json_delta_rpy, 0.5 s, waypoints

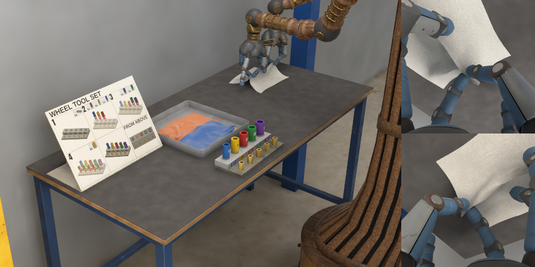R 705 -234 62, 0 0 -100, 98 21 0, 0, tips 0 -10 175, 116 0 177, 0 8 174, -116 0 177. L 698 -39 62, 1 0 -100, -98 -21 -1, 0, tips 0 9 176, 116 0 177, 0 -10 174, -116 0 177. Base. Camera -800 2178 1166, 56 -68 -47, -77 -63 0

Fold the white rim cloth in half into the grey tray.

{"right": {"position": {"x": -0.4, "y": -0.6, "z": 40.6}, "rotation": {"roll": 0.0, "pitch": 0.2, "yaw": 0.0}, "thumb": {"thumb_x": 0.0, "thumb_y": 16.2, "thumb_z": -11.0}, "index": {"index_x": -0.4, "index_y": 0.0, "index_z": 0.2}, "middle": {"middle_x": 0.0, "middle_y": -24.1, "middle_z": -18.2}, "ring": {"ring_x": 0.9, "ring_y": 0.0, "ring_z": 0.8}}, "left": {"position": {"x": 0.9, "y": 0.2, "z": 41.0}, "rotation": {"roll": 0.1, "pitch": 0.2, "yaw": 0.0}, "thumb": {"thumb_x": 0.0, "thumb_y": -17.5, "thumb_z": -12.0}, "index": {"index_x": 1.0, "index_y": 0.0, "index_z": 0.1}, "middle": {"middle_x": 0.0, "middle_y": 24.9, "middle_z": -18.1}, "ring": {"ring_x": 0.4, "ring_y": 0.0, "ring_z": 0.2}}}
